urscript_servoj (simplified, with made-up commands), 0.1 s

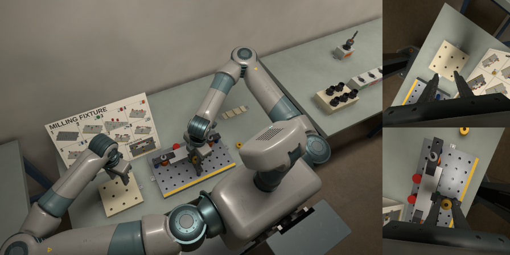R joints 97 8 -98 132 -89 80 -153, 348 28 104, 0 0 -100, -100 -9 0, 33. L joints 85 72 -75 137 97 -98 10, 405 350 158, 0 0 -100, 82 57 0, 48. Torso joints 706. Base. Camera -58 341 1136, 45 -31 -83, -51 -86 4
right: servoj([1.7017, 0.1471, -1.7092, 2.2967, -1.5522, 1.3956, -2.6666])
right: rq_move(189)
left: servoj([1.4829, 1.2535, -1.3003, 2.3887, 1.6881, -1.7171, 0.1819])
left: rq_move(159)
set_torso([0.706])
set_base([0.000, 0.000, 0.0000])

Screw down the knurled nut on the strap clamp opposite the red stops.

right: servoj([1.7020, 0.1486, -1.7089, 2.2952, -1.5499, 1.3960, -2.6351])
right: rq_move(255)
set_base([0.000, 0.000, 0.0001])
